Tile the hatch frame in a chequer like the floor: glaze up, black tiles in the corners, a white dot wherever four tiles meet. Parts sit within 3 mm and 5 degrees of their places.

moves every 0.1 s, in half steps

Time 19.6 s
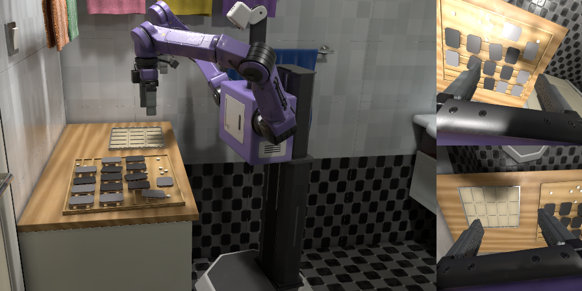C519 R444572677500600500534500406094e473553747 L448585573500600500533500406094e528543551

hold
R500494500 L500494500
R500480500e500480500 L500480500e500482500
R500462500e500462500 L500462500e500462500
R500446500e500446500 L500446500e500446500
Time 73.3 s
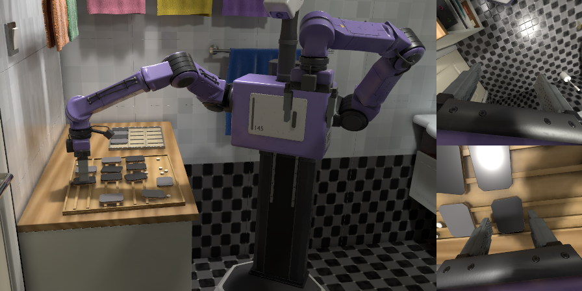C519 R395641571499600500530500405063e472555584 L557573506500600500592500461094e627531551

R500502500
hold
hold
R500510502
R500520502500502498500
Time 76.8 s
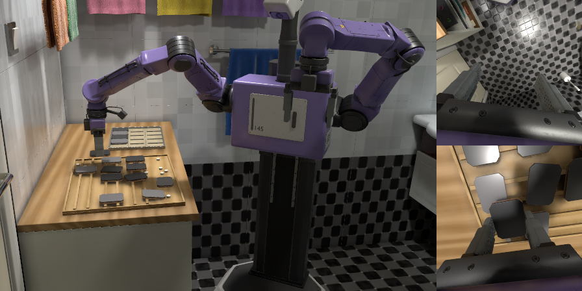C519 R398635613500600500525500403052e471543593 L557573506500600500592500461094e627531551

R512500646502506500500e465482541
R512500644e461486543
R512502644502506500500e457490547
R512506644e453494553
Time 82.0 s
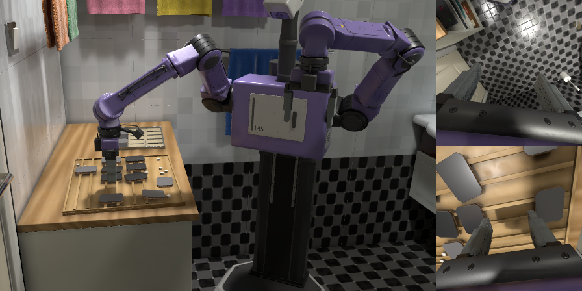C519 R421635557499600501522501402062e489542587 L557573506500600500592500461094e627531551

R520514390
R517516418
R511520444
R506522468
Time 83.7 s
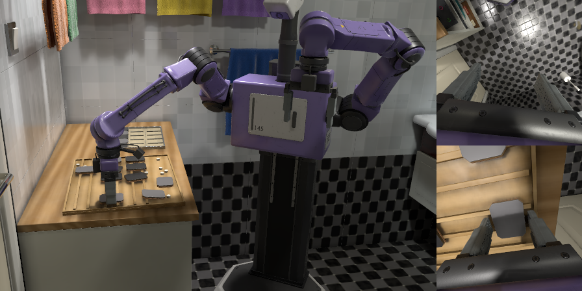C519 R424644540500600500524500403062e486550582 L557573506500600500592500461094e627531551

hold
R500500500500500500492
hold
R500500500500500498492
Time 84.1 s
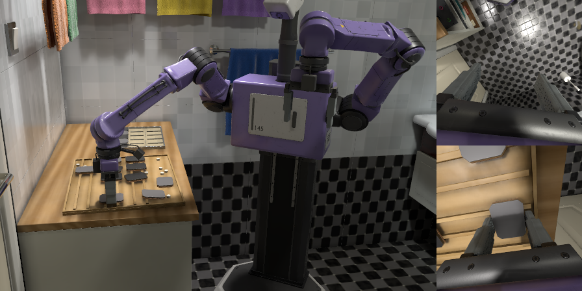C519 R424644540500600500524500403053e486551582 L557573506500600500592500461094e627531551

hold
hold
R500500500500500500500
R500500500500500500492
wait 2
R500476500
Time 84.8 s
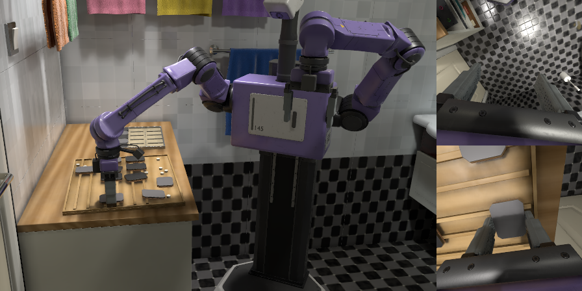C519 R424644540500600500524500403052e486551582 L557573506500600500592500461094e627531551

R500452500
R500440502
R500446502
R500464502
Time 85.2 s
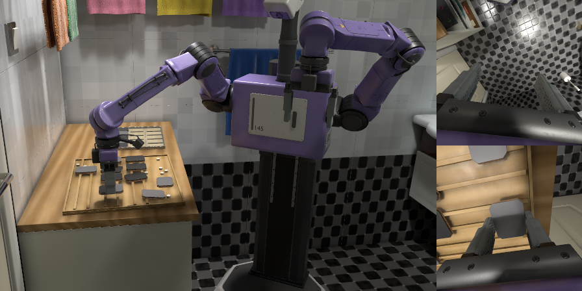C519 R424636540500600500524500403052e487547584 L557573506500600500592500461094e627531551

hold
R500494500
hold
hold
B499500500
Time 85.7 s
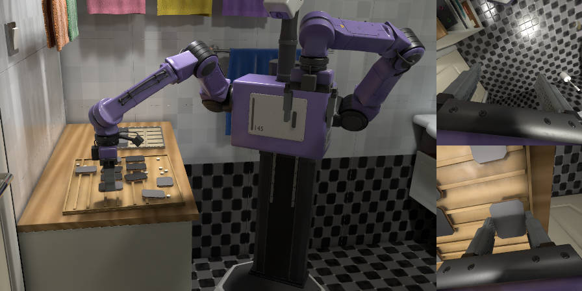C519 R424635540500600500524500403052e487546584 L557573506500600500592500461094e627531551

B491500500
B477500500
B461500499
B451500499
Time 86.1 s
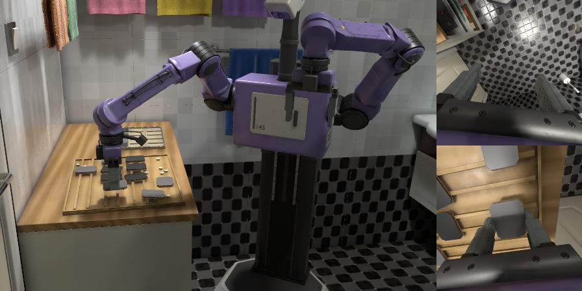C519 R427636547501600501524501403052e490546593 L560574513500600501592500461094e630531559

B446500499
B449500500
B459500500
B473500500
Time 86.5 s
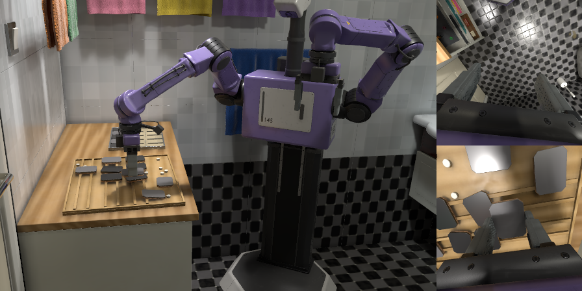C519 R436634569500600500524500403052e498546612 L569572535500600499592500461094e639531578

R498504494502500500500
hold
hold
hold
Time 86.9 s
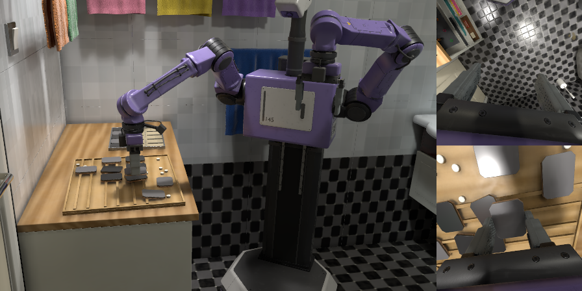C519 R436635570500600501524501403052e500546614 L569573536500600500592500461094e640531581

hold
R502496506
R498498514
R494500530
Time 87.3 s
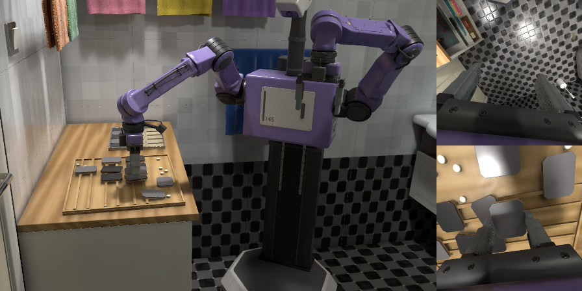C519 R437635571500600500524500403052e500546615 L570573536500600500592500461094e640531581

R487498566
R483496602
R478496628500502500500
R478496640e501458538
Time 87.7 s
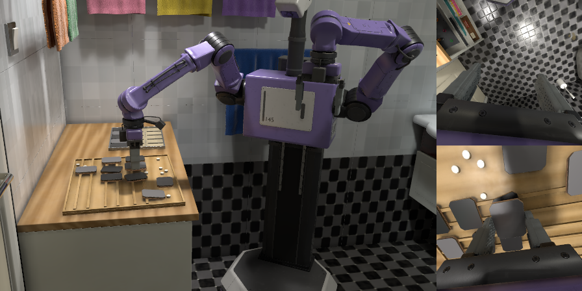C519 R434634584500600500524500403052e500541619 L570573536500600500592500461094e640531581

R476498644e495462538
R476500646
R476500646502502500500
R476500648
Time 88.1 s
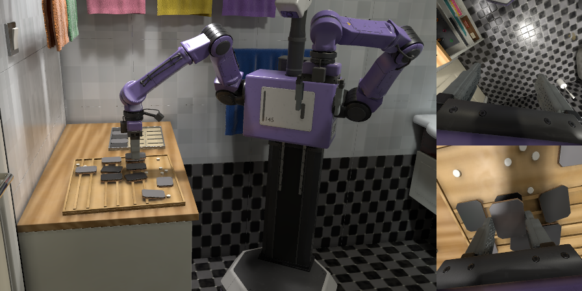C519 R430634607500600500523500403052e498534625 L570573536500600500592500461094e640531581

R476500646
R476500646500502500500e469476546
R476500646e467478546
R476500646
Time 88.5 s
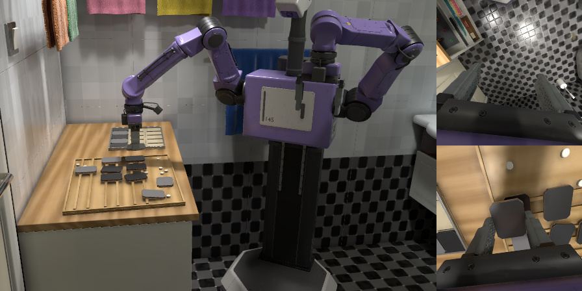C519 R426634630500600500522500402052e494530633 L570573536500600500592500461094e640531581

R476500648502502500500
R476500646
R476500648502502500500
R474500646e453494559
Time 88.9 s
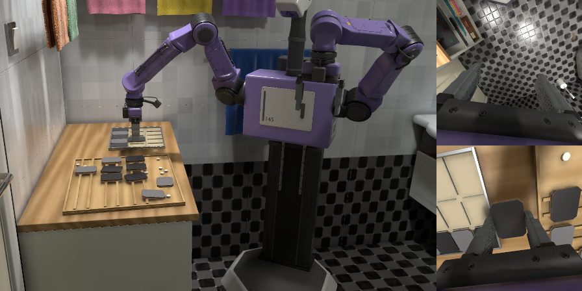C519 R422634654500600500521500402052e487527643 L570573536500600500592500461094e640531581

R474500646e453498561
R474498646502502500500e451502563
R474498648e451504567
R474498648e449512559
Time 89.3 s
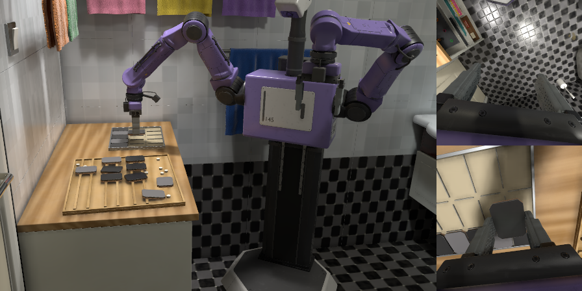C519 R418634677501600500520500402052e479527653 L570573536500600500592500461094e640531581

R474500648500502502500e447522553
R474500648e443530545
R474504648502502502500e439536547
R474508646e437544549
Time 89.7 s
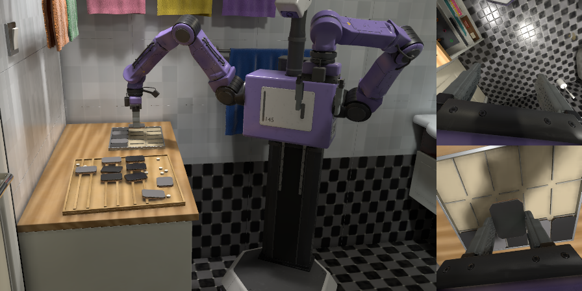C519 R414635700500600499520499402052e470531662 L570573536500600500592500461094e640531581

R476516634502502500500e437548547
R480522616e445548551
R483526588e457540543
R489530560e466536528
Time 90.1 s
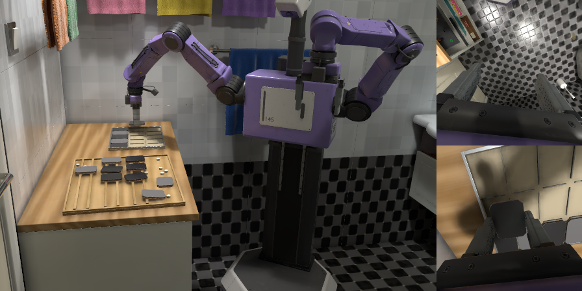C519 R411638719501600499519499402052e461538670 L569573536500600500592500461094e640531581

R492528534e474530512
R496526516e480526500
Re488516496
hold
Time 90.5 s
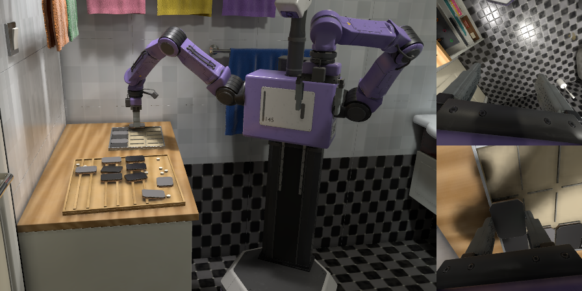C519 R410642724500600500519500402052e457542671 L570573536500600500592500461094e640531581

R500502500
hold
hold
R500502498
R500506496
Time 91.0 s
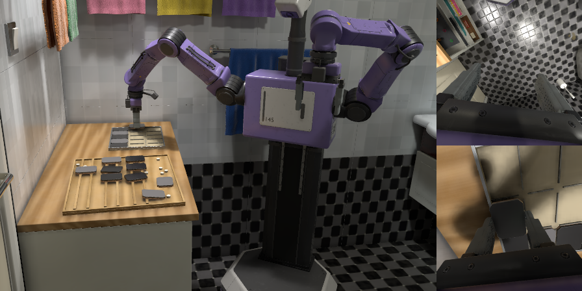C519 R410643724500600500519500402052e457543671 L570573536500600500592500461094e640531581

R500510496
R500514496
R500514498
R500512498500500502510
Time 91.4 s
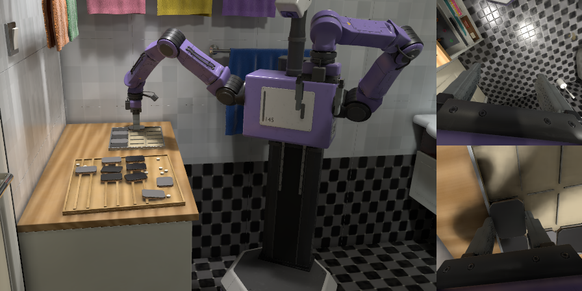C519 R410645723500600500519500402052e456543671 L570573536500600500592500461094e640531581

hold
hold
hold
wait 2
R500486502
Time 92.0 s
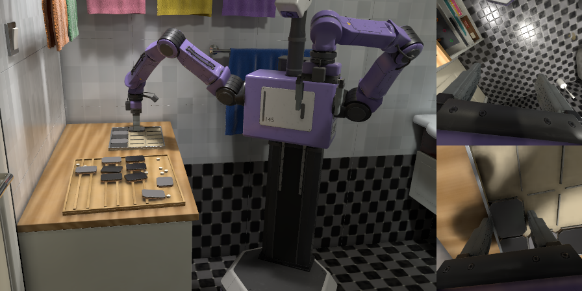C519 R410646723499600500519500402062e456543671 L570573536500600500592500461094e640531581

R500472498
R504456486
R506450468
R513450434500496500500
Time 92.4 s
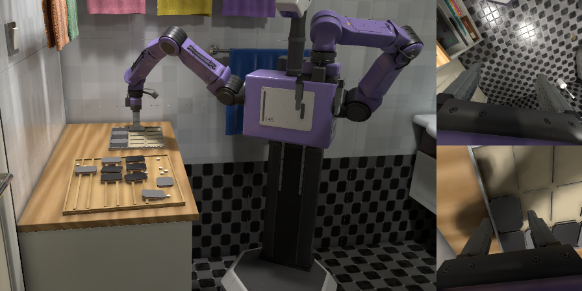C519 R410640721499600500519500402062e458541669 L570573536500600500592500461094e640531581

R519458400e545464425
R522470374500492498500e553466411
R524482360500492498500e557472409
R526492354500492498500e559478413
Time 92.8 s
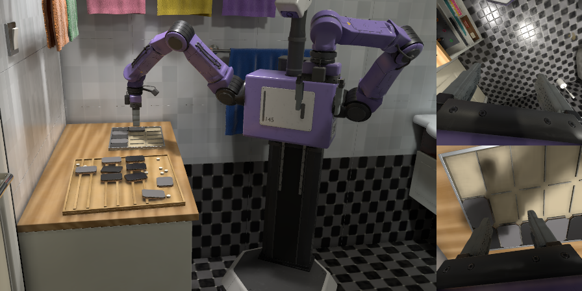C519 R413635704499600500522500402062e466535656 L570573536500600500592500461094e640531581

R528498354498492500500e563482417
R528500354498492500500
R528500352498492500500
R528500352500492498500
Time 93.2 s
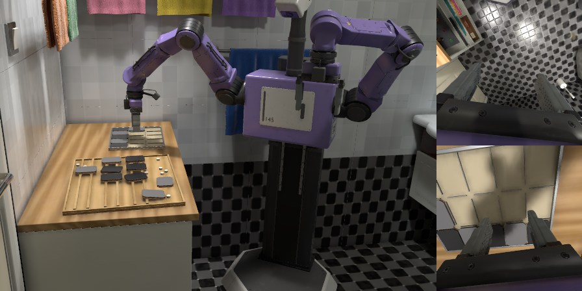C519 R417634681499600500526500403062e476532644 L570573536500600500592500461094e640531581

R528500352500492498500
R528500352500492498500e565504437
R526500352498492500500e563506441
R528502352498492500500e561510447
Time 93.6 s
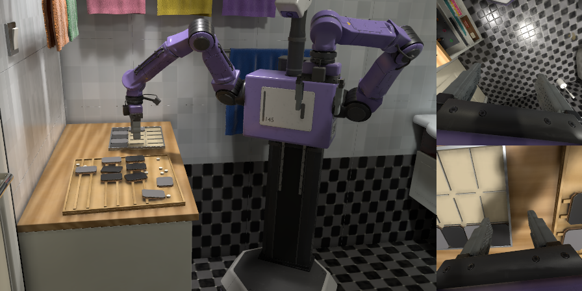C519 R421634657499600501530501405062e487533633 L570573536500600500592500461094e640531581

R528502352498492500500e559512453
R528500350498492498500e555514457
R526500352498492498500e551518459
R526500350498490498500
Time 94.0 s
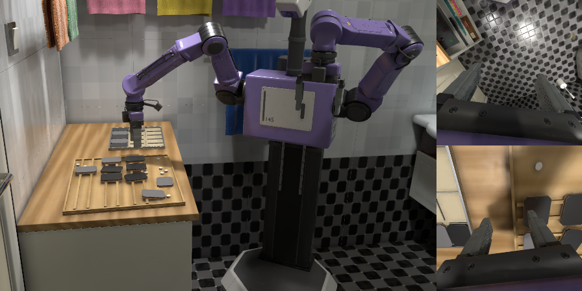C519 R425634634500600501534501406062e496535625 L570573536500600500592500461094e640531581

R526500350498492500500
R528500350498492500500
R528502352498492500500
R528504352498492500500e512518480
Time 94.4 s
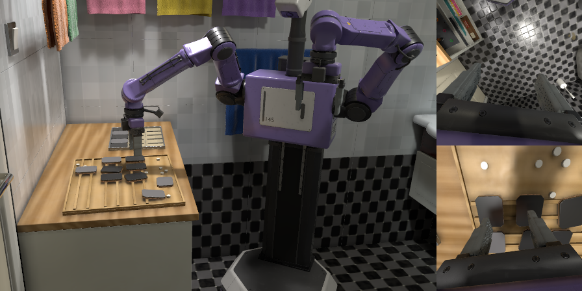C519 R430634611500600500539501408062e502538620 L570573536500600500592500461094e640531581

R526508356498492500500e498516484
R524512366498492500500e488516488
R520514384498492500500
R515518412
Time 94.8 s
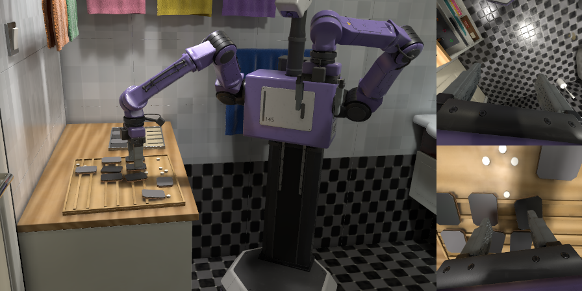C519 R434636589500600500543501410062e502541618 L570573536500600500592500461094e640531581

R511520440
R506524466
R502524484
hold
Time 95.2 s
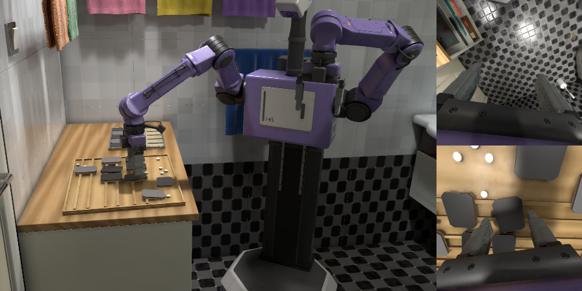C519 R435640581500600500544500410062e501545615 L570573536500600500592500461094e640531581

R500510500
hold
hold
hold
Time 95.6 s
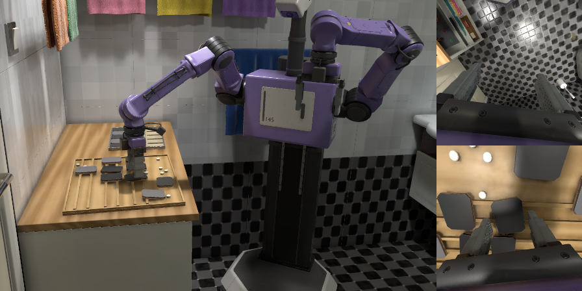C519 R435641581500600500544500410062e500545615 L570573536500600500592500461094e640531581

R500508500
R498518500500500498500
R500522500
R500518500
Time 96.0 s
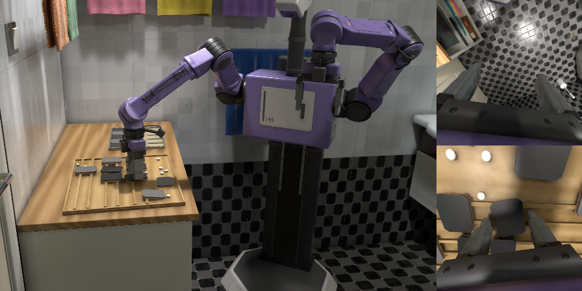C519 R435643581500600500544500410062e499546615 L570573536500600500592500461094e640531581

R500512500
hold
hold
R500500500500498500492
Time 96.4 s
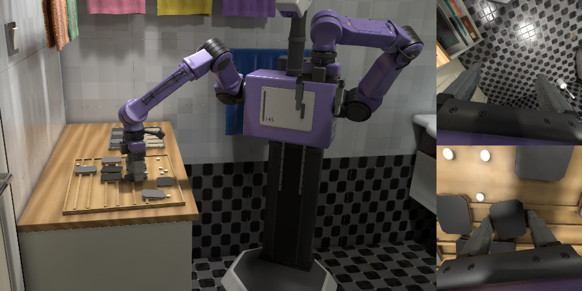C519 R435644581501600500544499410062e499547614 L570573536500600500592500461094e640531581

hold
hold
R500500500500500500492
hold
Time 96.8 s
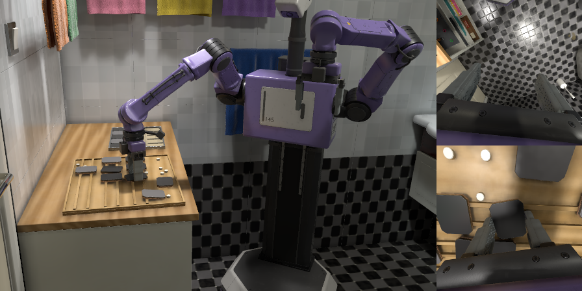C519 R435644581501600500544499410052e499547614 L570573536500600500592500461094e640531581

hold
hold
R500500500500500500492
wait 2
R500486500
R500472502
R498458514
